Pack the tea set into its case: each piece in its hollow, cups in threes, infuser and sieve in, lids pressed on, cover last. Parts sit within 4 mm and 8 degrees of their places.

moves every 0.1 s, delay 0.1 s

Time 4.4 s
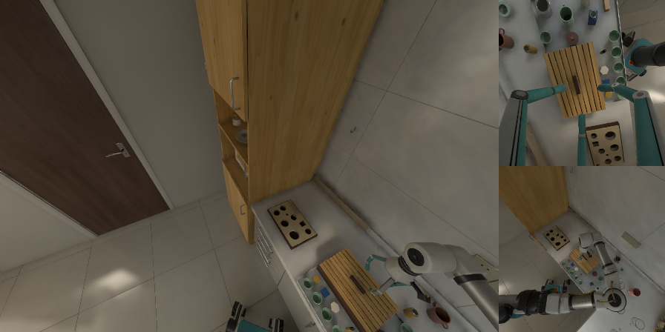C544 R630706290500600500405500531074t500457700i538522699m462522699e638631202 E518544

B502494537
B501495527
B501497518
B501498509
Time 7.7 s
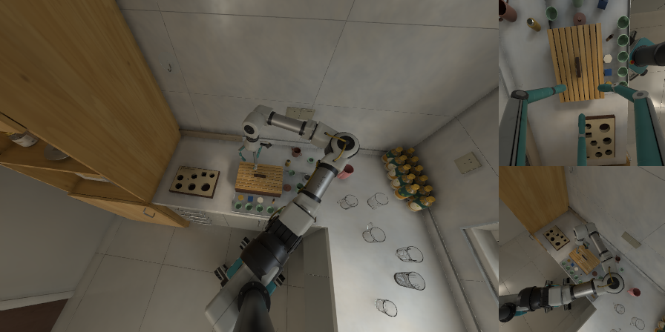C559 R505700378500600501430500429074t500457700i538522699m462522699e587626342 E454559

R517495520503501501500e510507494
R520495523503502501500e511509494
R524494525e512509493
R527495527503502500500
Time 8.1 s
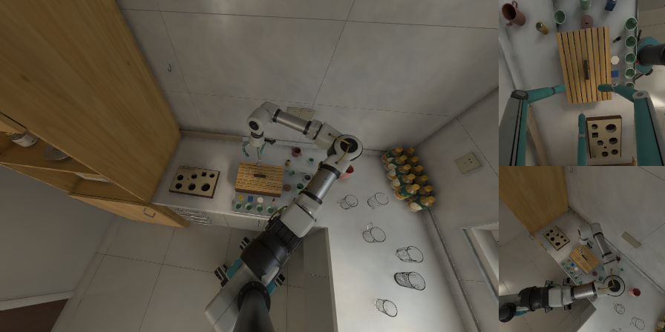C559 R511699385499600503429501430074t500457700i538522699m462522699e590628340 E454559

R530495528503502500500
R533496529503502500500e513511492
R536497530503502500500e513514493
R538499530e513516493
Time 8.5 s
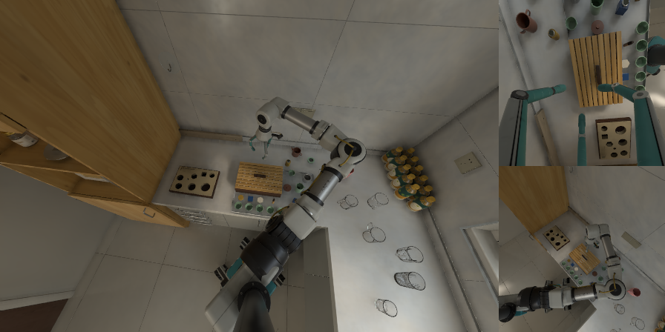C559 R521698395498600506427503432074t500457700i538522699m462522699e594631338 E454559

R540501529502501500500e512518494
R541503528502501500500e511518494
R542504526e510518495
R542506525e509517495
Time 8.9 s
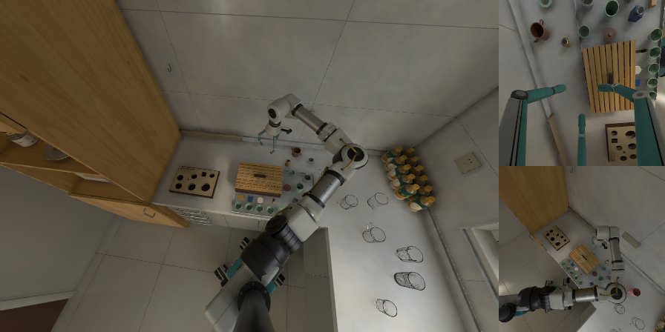C559 R533699405497600508426503432074t500457700i538522699m462522699e598636336 E454559

R542508523e507518497
R541510522500500499500e505519499
R539511520499499499500e504521500
R537512518e502520502
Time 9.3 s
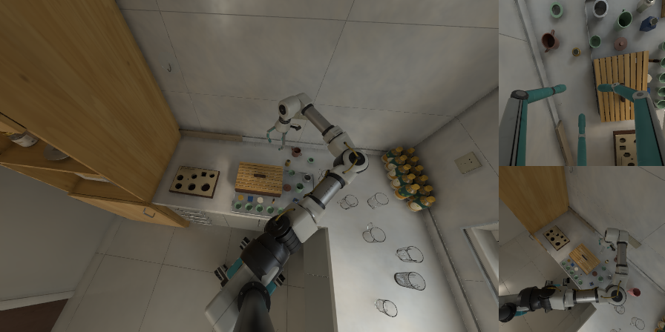C559 R546702412497600507426503432074t500457700i538522699m462522699e600642335 E454559

R535513515499498499500e502518501
R533513514499498499500e500517503
R531513512498497499500e499516503
R528513511498497499500e497516506
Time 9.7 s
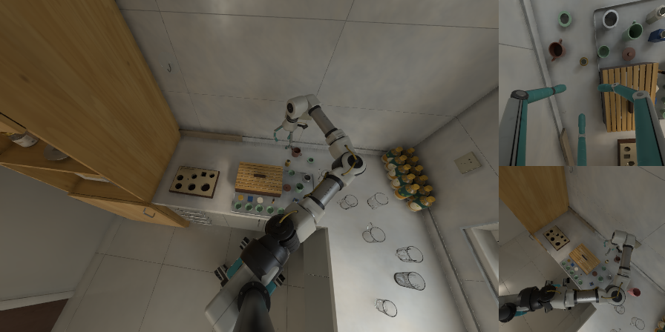C559 R557707417498600505428502431074t500457700i538522699m462522699e600647335 E454559

R526512509498497499500e497514505
R523511508498497499500e496512506
R521510506498497499500e496510506
R519509505e496508506
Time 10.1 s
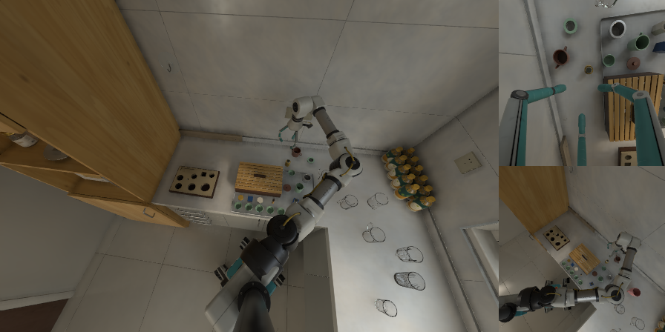C559 R565711420498600503430501428074t500457700i538522699m462522699e600651336 E454559

R517508505499498499500e496508506
R514507504499498499500e496507506
R512505503499498499500e495506506
R509504502499498499500e496504505
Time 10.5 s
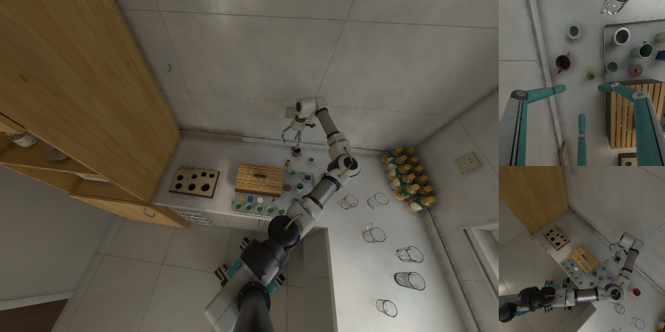C559 R570714422499600501432500427074t500457700i538522699m462522699e599653336 E454559

R508503501499498499500e496503505
Re497503504
R504500499
hold
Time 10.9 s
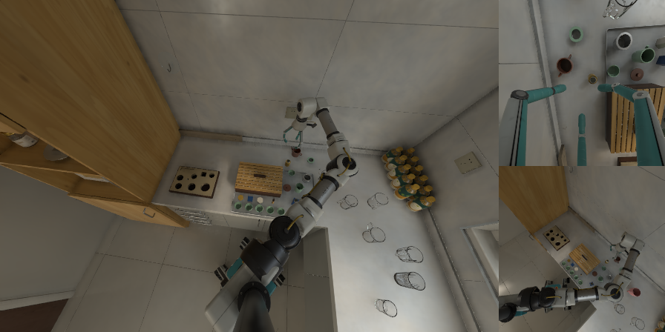C560 R572715423500600500433500425074t500457700i538522699m462522699e598654337 E454559

R501499498
hold
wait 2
R507504503501500499500
R516511509
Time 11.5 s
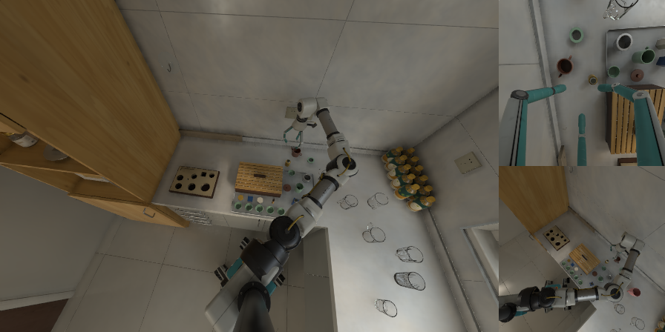C560 R572715423500600500433500425074t500457700i538522699m462522699e598654337 E454559

R527521517503500497500
R533528521505500496500
R535537522507500494500
R532544519508500493500
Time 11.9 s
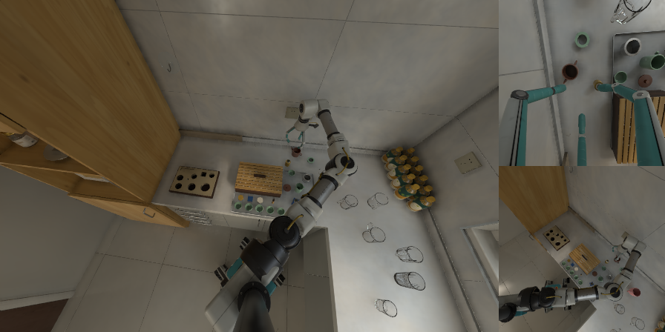C560 R580722429503600503433504425074t500457700i538522699m462522699e597654338 E454559

R525549514508500493500
R518551509507500494500
R511546504506500496500
R506537501504500497500
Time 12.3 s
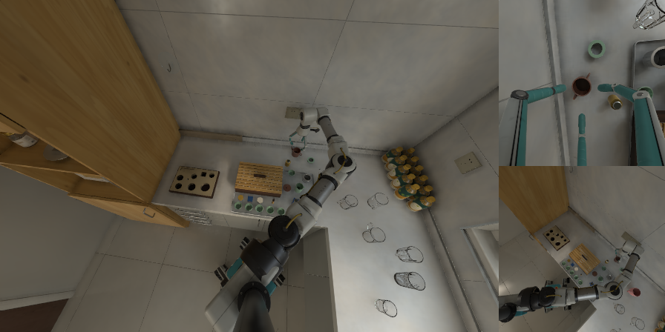C560 R589740435511599511434515426074t500457700i538522699m462522699e597655338 E454559

R502523499
hold
hold
hold
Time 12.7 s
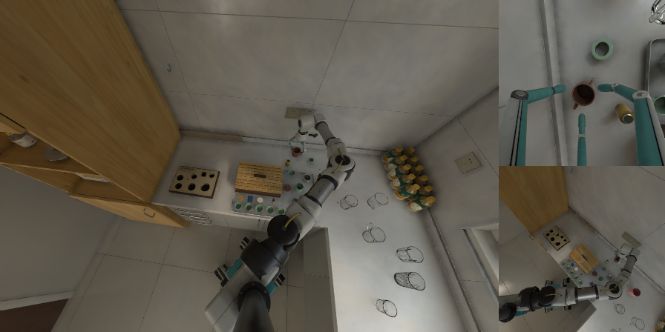C560 R590746435512598512434517426074t500457700i538522699m462522699e597655338 E454559

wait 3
R499498498
hold
hold
R497507499t500502500i498499500m502499500
R496515499501501500500t500507499i492495499m508495499
R496522499501502500500t500502500i498499500m502499500
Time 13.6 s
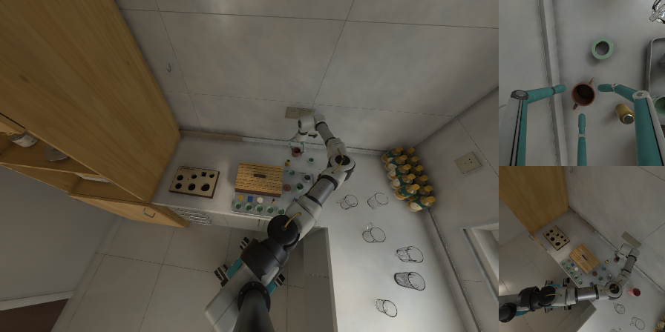C559 R589747435512598513434517427072t500458700i537521699m463521699e596656339 E454559

R497523498t500505499i494497499m506497499
R498520498500501501500t500498501i502501501m498501501
R499516498t500498500
R500510498
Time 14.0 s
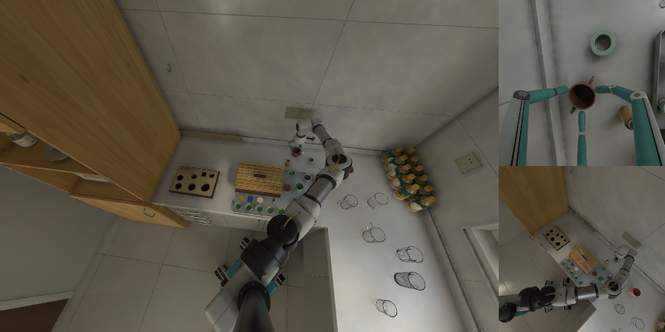C560 R589754435512598513433517428064t500461700i533519699m467519699e595656340 E454559

hold
hold
hold
hold
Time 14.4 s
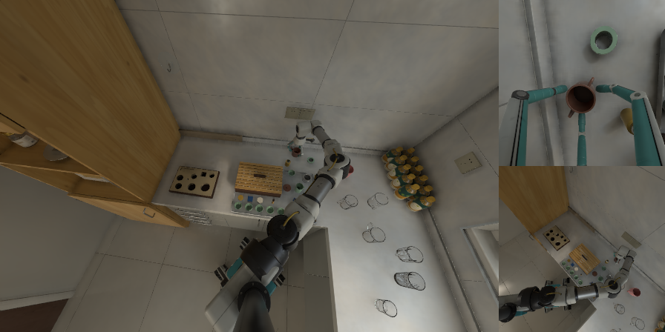C560 R589757435511599513433517428067t500459699i534520700m466520700e595657341 E454559

Rt500505500i495497500m505497500
hold
Rt500505500i495497500m505497500
Rt500499500i499500500m505497500
R499493498m505497500
R499484498t500507499i490494498m509495498
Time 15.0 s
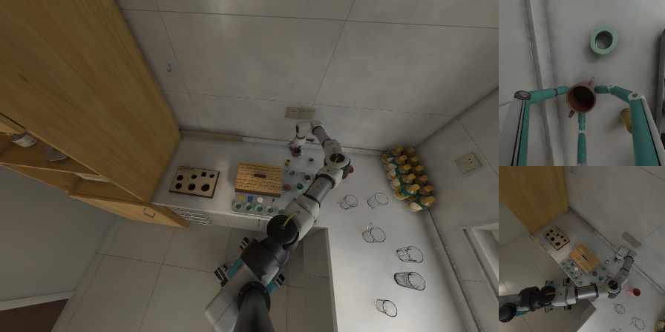C560 R589757435511599513433517428059t500462700i531518700m471517700e595657341 E454559

R498470497500499500500t500516497i481489495m517490495
R495455495500498500500t500523495i474484492m523487492
R486444491500496500500i475483492
R474441486500495500500t500520495e509498491
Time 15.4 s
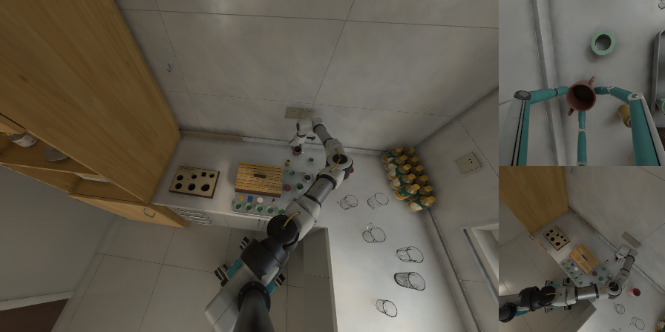C560 R588748435511599513434517427053t500465699i528518700m475515699e597655338 E454559

R460447480500494500500i476482492m521486493e508499492
R449459476500494499500e505500495
R441472472500494499500e502500499
R435485469499494500500e498501503
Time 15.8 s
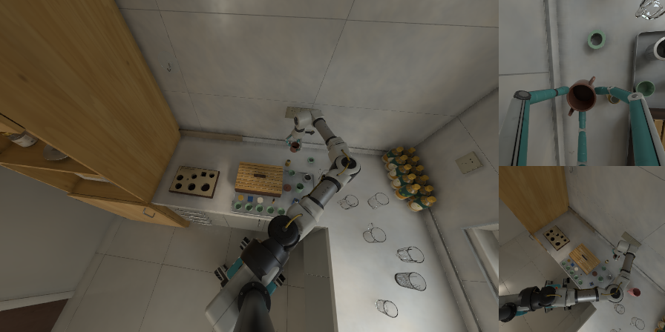C560 R575732429510598514439518423053t500465699i528518700m475515699e600654334 E454559

R433493468499494500500
R432497468499493500500i476481492
R431499468499493500500
R431499468500493501500
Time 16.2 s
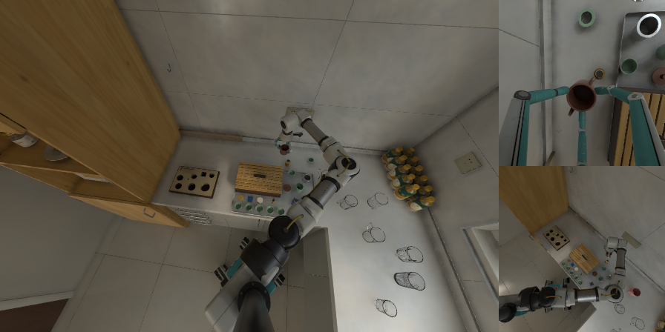C560 R554730420510598515444518419053t500465699i529518700m475515699e599655337 E454559

R431499468500494501500
R432500467500494501500
R432500467499494500500i476480492
R432500468499493500500
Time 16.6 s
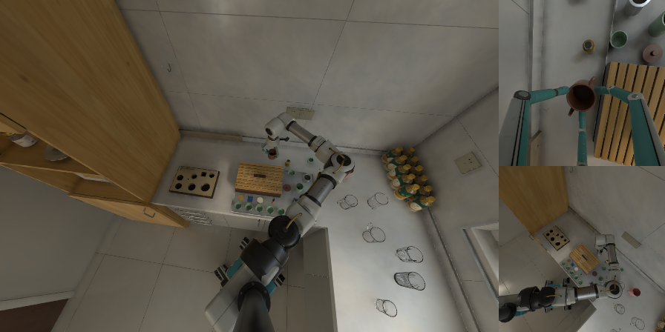C559 R533731411509598516450518415053t500465699i529518700m475515699e593655342 E454559

R432499468499493500500
R432500468500493500500
R432500467500494501500
R431499468500494501500e461502526
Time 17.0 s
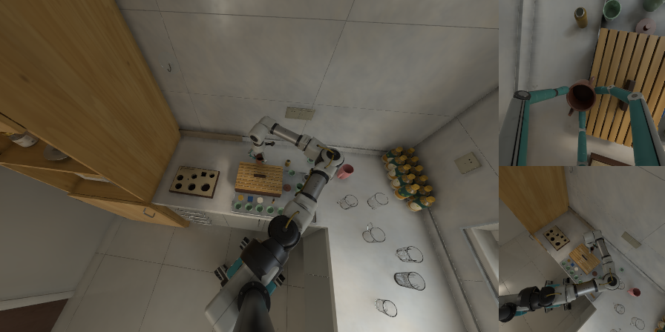C560 R512731401508598516457518412053t500464699i529518700m475515699e583656350 E454559

R432499468499494501500t500520496i477480491m520486493e459500525
R432499468499493501500
R432499467500493500500
R432499467500493500500
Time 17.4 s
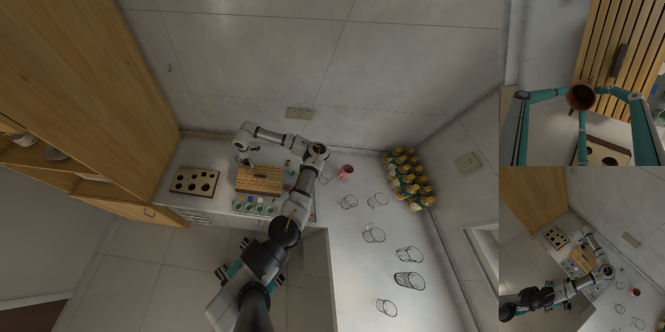C560 R490732392506599516463517409053t500464699i529517699m475515699e569656358 E454559

R432499468500493500500
R432500468500494501500
R432500468500494501500
R432499468500494501500
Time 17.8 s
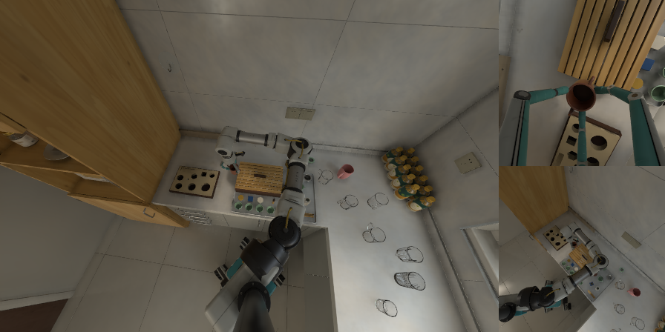C560 R469732382505599516469517406053t500464699i529517699m475515699e551657365 E454559

R432500468500493500500e435502509
R432501468500493500500e436500506
R433504468501493500500
R433509468501493501500
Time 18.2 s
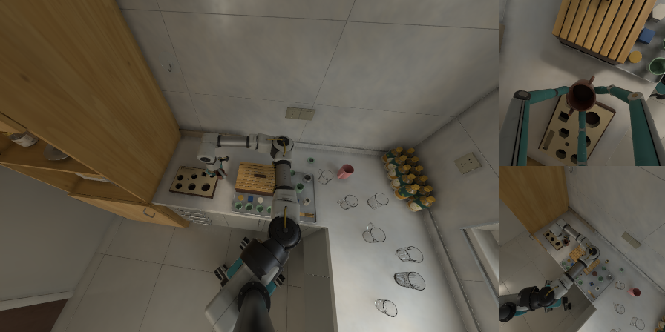C559 R448733373504599516476517404053t500464699i529517699m475515699e530658367 E454559

R439517471500494501500
R449528475500494501500i478479492m519486494
R464533482
R479533488
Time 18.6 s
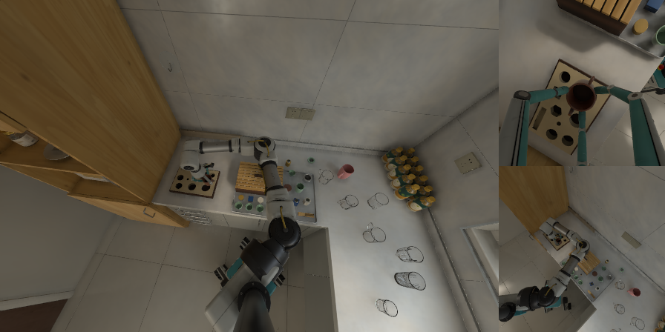C559 R429739364503599517483517403053t500464699i529517699m475515699e514661366 E454559

R490525494
hold
hold
R500501498m518486494
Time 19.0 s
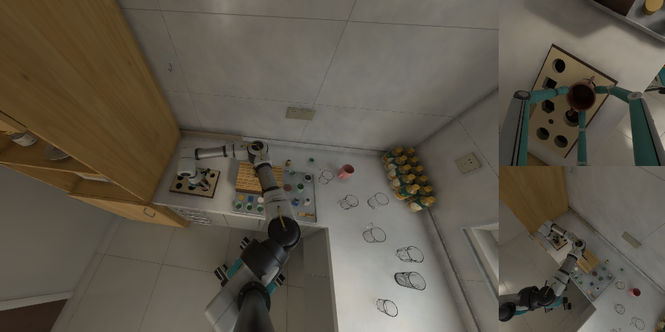C559 R426747363502599517484517403053t500464699i529516700m475515699e511665365 E454559

hold
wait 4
Rm517486494
R501498499
hold
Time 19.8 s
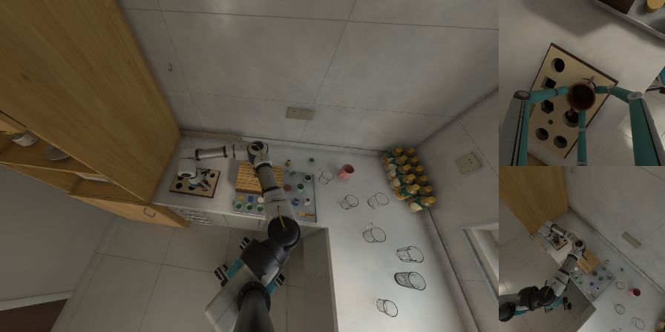C559 R426747362502599517484517403053t500464699i529516699m475514699e511665365 E454559

hold
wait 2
R500499498498498499500
R500499498496497500500
R500500498
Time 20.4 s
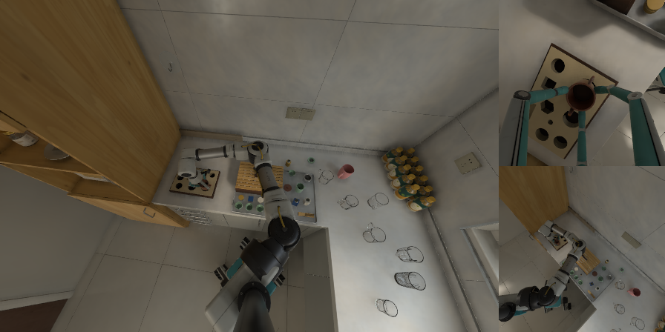C559 R426747362502599516485516402053t500464699i529516699m475514699e511665365 E454559

R501502498t501521495i477480491m516486494
R501507498
R500513498
R500515499
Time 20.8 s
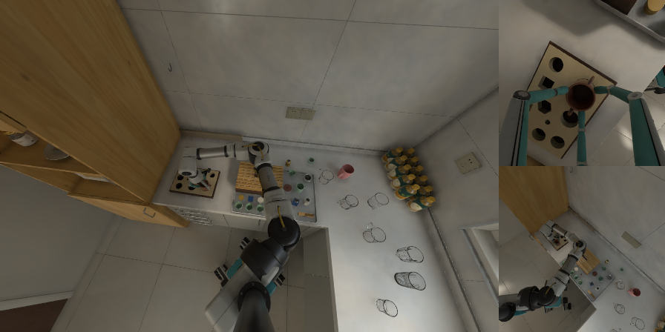C559 R426749362502599513486513402053t500463699i529516699m475514699e512666365 E454559

R499513499
hold
R500503498t501521496m516488495
hold
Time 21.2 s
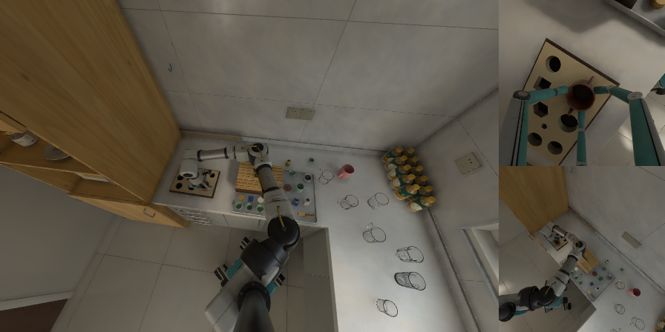C559 R426753362502599513486513402053t500463699i529516699m475514699e512668365 E454559

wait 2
Rt501516497i483484494m512491496
Rt500506499i494495499m504497499
Rt500499500i501500500m499500500
Rt500499500i501501500m499501500
Rt500498500i501500500m499501500
Rt500498500i502501500m498501500
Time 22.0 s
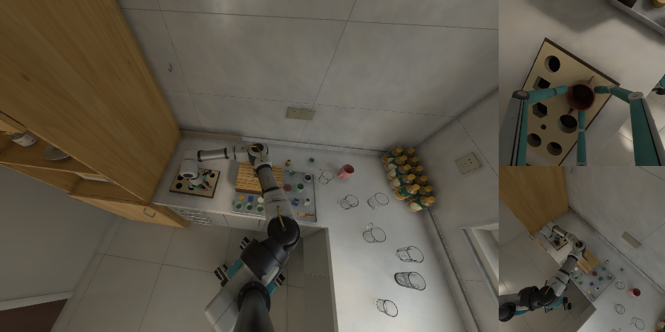C559 R426753362502599513486513402058t500461699i531518700m473515699e512668365 E454559

Rt500495500i506503500m494503500
Rt500495500m491506500
Rt500498500
Rt500501500
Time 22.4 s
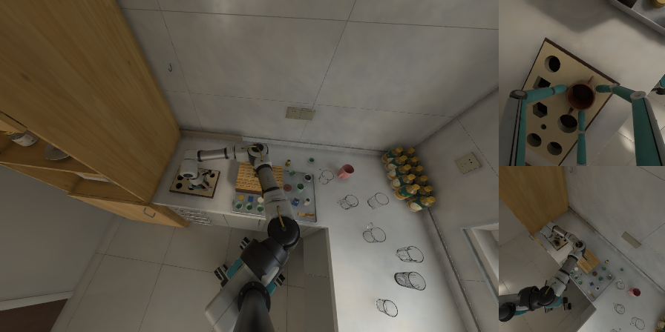C559 R426753362502599513486513402070t500455699i536520699m466519699e512668365 E454559

R500497499t500502500
R501485499
R503470500
R515456504499500500500
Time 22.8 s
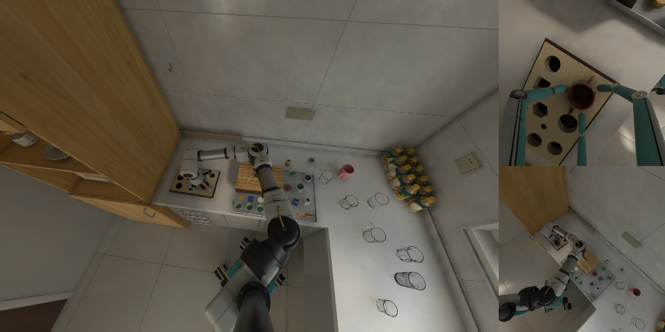C559 R426751362502599513486513402071t500457699i536521699m464521699e512667365 E454559

R530451508
R548458515
R561470519498500500500e563483505
R568482522
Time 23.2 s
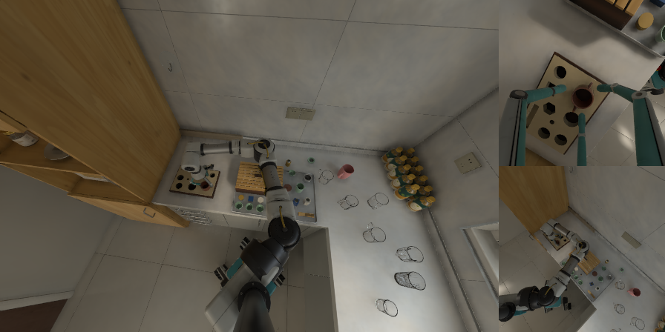C559 R436738366501599513486513402071t500457699i536521699m464521699e526661367 E454559

R571491523498500499500
R572495523498500499500
R573498523498500499500
R573498523498500500500
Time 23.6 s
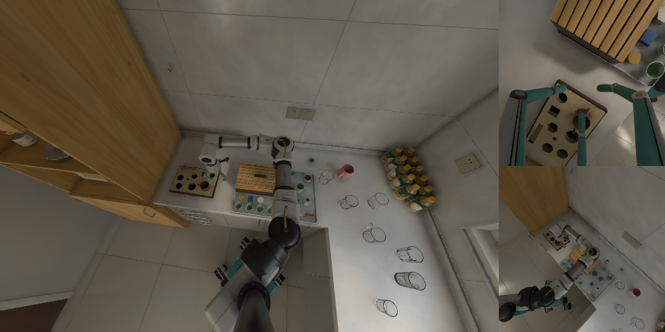C559 R457735373501599510486510401071t500457699i536521699m464521699e548659365 E454559

R573498523498500500500
R573498523498500500500
R573499523
R573499523498500500500
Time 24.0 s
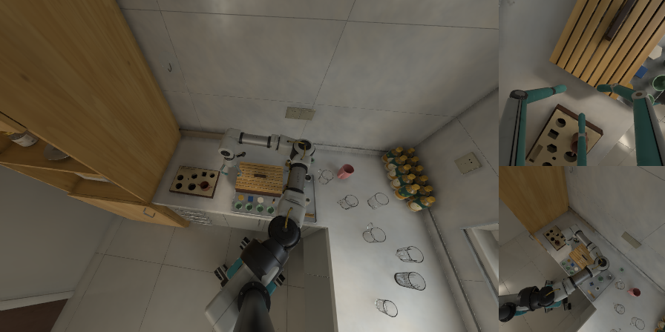C559 R480735381501600508486508401071t500457699i536521699m464521699e569658359 E454559

R574499524
R574498524498500500500
R573498524
R573498523498500500500
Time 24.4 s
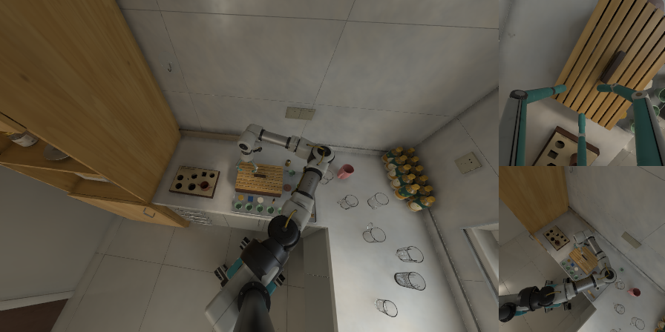C559 R503735389500600506487506401071t500457699i536521699m464521699e586656348 E454559

R573498523
R573499523498500500500
R574499524
R573498524e525497475
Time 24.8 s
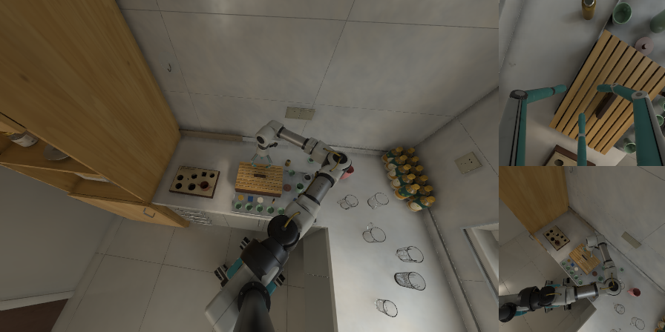C559 R525735396500600504487504401071t500457699i536521699m464521699e597654339 E454559

R574498523499501500500e521498477
R573500523499501500500e517501481
R573503523498500500500
R570509522
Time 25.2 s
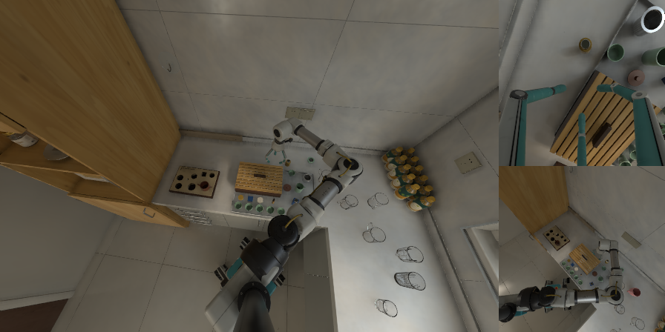C559 R548735404500600502486502401071t500457699i536521699m464521699e604654332 E454559

R566516520499500500500
R551523515
R535525510500500499500
R518519505500500499500
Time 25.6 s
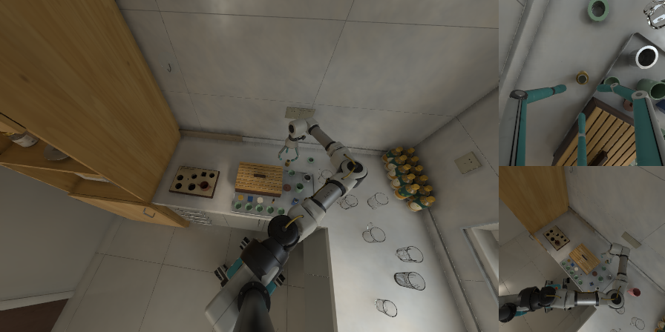C559 R568741411499600500486500401071t500457699i536521699m464521699e605653330 E454559

hold
R502503499
hold
hold
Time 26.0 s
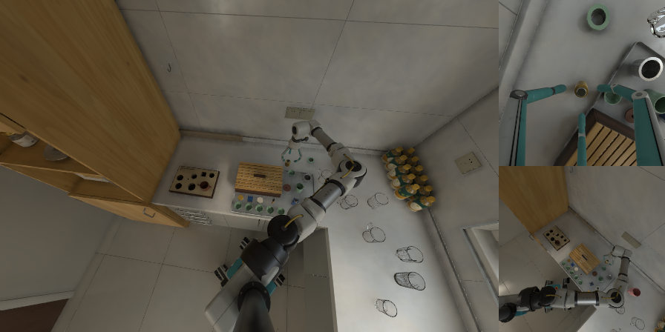C559 R571745412500600500486500401071t500457699i536521699m464521699e604653330 E454559

hold
hold
hold
R498498499
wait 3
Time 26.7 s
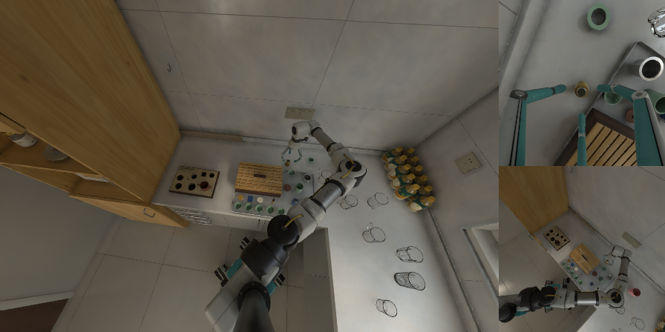C559 R570745412500600500486500401071t500457699i536521699m464521699e604653330 E454559

hold
R500509498t500505500i495497500m505497500
R500519498t500511500i490495500m510495500
R501527498t500511500i490495500m510495500
R501528498t500504500i494497499m505497499
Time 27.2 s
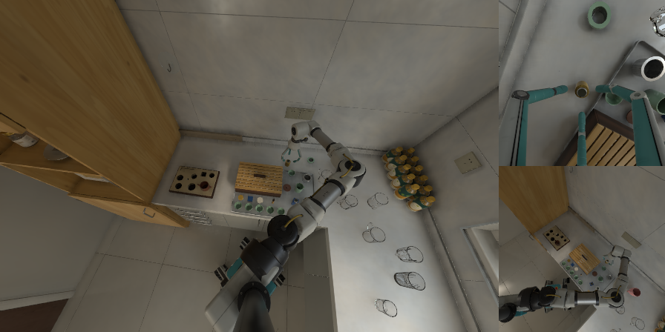C559 R570748412500600500486500401056t500465699i529517700m471517699e604654331 E454559

R501524499t500501500i499499500m501499500
R500519498t500502500i497498500m503498500
R499512498t500510498i489493497m511493497
Rt500501500i499499500m501499500
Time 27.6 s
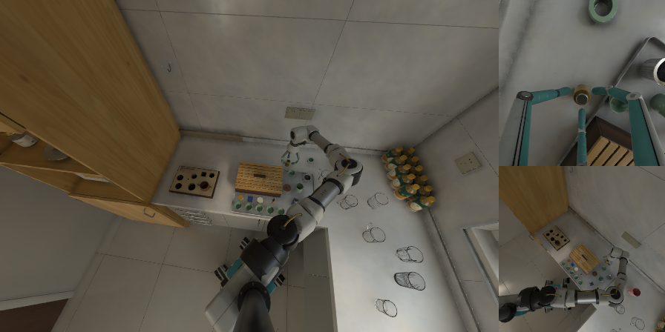C559 R571756412500600500486500401046t500470699i525514699m475514699e602654333 E454559

Rt500498501i504502501m497502501
Ri507504502m494504502
Ri503502501
hold
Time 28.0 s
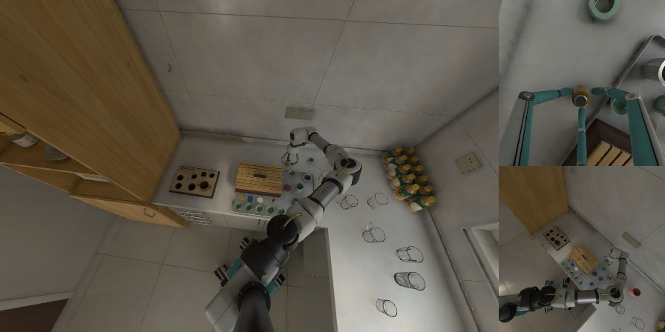C559 R571758412500600500486500401047t500470700i526515700m474515699e602654333 E454559

Rt500503500i497499500m502498500
Rt500505500i495497500m504497500
Rt500505500i495497500m504497500
Rt500505500i495497500m504498500
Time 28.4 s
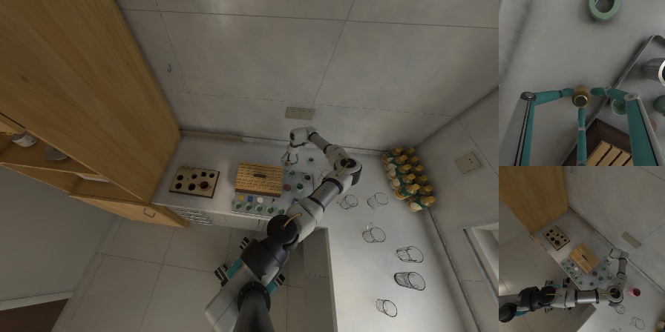C559 R571757412500600500486500401038t500474700i522513700m478512699e602654333 E454559

Rt500505500i495497500m504498500
Rt500505500i495497500m504498500
R500497499t500503499i496497498m504498499
R500489499t500509497i488493495m511494496
R499479499t500515495i480489492m519489493
